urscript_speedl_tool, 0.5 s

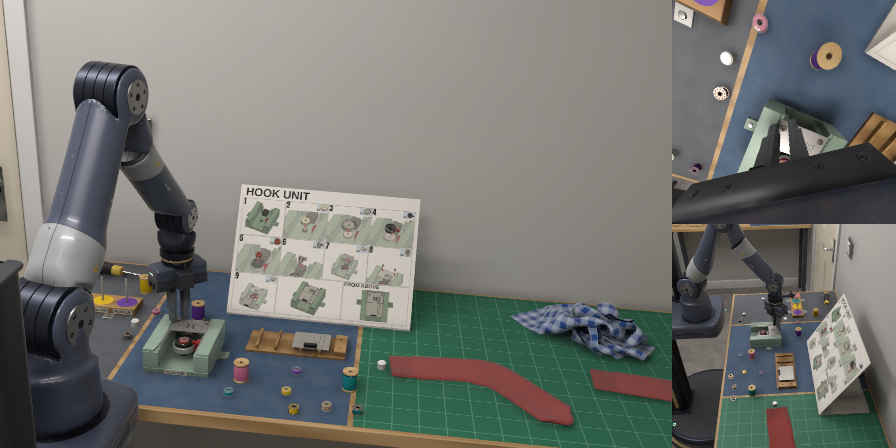R -285 749 1379, 0 100 1, 81 -1 59, 15. Base. Camera 814, 2 36 93, 100 -6 0

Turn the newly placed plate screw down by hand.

speedl(in_tool([0.001, 0.001, 0.000, 0.00, 0.00, -2.22]), a=5)
rq_move(221)
set_base([0.000, 0.000, 0.000])
